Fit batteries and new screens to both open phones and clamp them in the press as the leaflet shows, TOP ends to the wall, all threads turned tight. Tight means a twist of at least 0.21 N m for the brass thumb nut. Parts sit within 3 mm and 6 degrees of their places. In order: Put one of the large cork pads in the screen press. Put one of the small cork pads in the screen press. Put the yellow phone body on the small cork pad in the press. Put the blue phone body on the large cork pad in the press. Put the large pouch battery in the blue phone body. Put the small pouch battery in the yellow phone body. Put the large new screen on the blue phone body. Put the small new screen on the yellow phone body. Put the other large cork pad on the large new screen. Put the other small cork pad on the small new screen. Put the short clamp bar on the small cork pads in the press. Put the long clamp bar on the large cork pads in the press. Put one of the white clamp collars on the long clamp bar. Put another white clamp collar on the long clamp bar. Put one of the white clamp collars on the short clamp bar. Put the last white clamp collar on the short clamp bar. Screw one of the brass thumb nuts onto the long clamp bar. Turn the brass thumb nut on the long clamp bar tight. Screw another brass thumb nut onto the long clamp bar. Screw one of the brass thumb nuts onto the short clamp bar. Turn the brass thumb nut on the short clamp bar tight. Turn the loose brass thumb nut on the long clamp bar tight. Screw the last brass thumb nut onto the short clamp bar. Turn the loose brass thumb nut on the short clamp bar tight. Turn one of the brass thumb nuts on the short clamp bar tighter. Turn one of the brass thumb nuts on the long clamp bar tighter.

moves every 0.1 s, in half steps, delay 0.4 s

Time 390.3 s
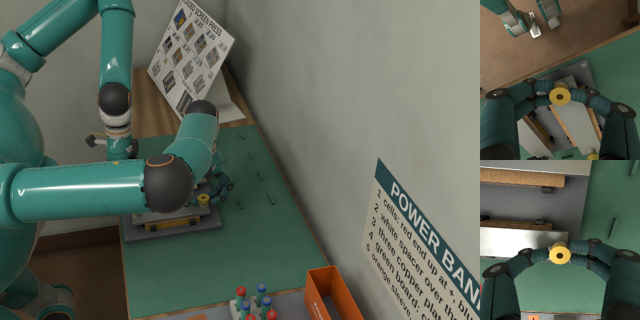C536 R478709494500600500583500556027t500477630i512521631m488521631e469638421 L430708512500600500522500598018t500520629i512484631m488484630e421603569

Rt500500499i500498499m500499499
R500500500t500503498i500497498m500498498
Rt500505498i500496498m500497498
R500500500501528502500t500507497i500494497m500495497 L500500500498526501500t500494497i500505497m500505497
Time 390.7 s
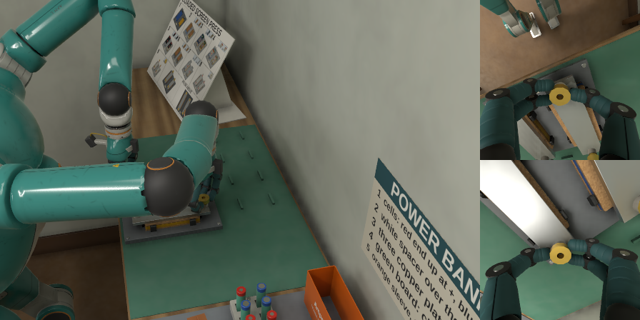C536 R478710494500600500528500596021t500479630i512518631m488516631e469639420 L430708512500600500522500598018t500520629i512484631m488484630e421603569

R500500500501574502500t500509496i500492496m500492496 L500500500498572501500t500490495i500508496m500508496
R500498500500604500500t500509496i500492496 L500500500499604498500i500509496m500509496
R500498500500614500500t500510495i500491496m500491496e499486503 L500500500499616498500t500489495m500510496e505518511
R500498500500614500500t500512495i500490496m500491496 L500498500500616500500t500488494i500510495m500510495
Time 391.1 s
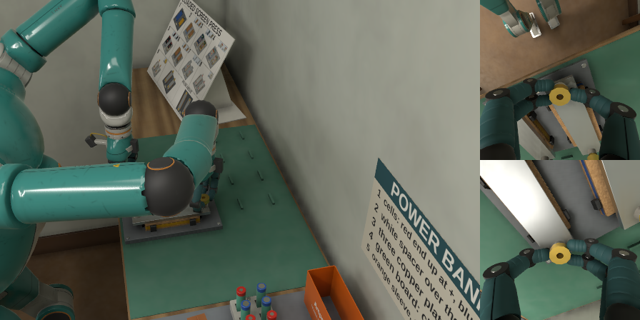C536 R478710494500600500529500596019t500480629i512517630m488515631e469639420 L430708512500600500525500597018t500520629i512484631m488484630e421604570

R500498500500614500500t500513493i500489495m500490495 L500498500500614500500t500486493i500511495m500511494e504516509
R501498502500616500500t500512494i500491496m500491496 L500500500499616498500t500485492i500512494m500512494
R501498502501616502500t500513493i500490495m500490495 L499500498499616498500e504516509
R501500502501616502500t500514492i500488494m500489494 L497500499500616500500t500487493i500511495
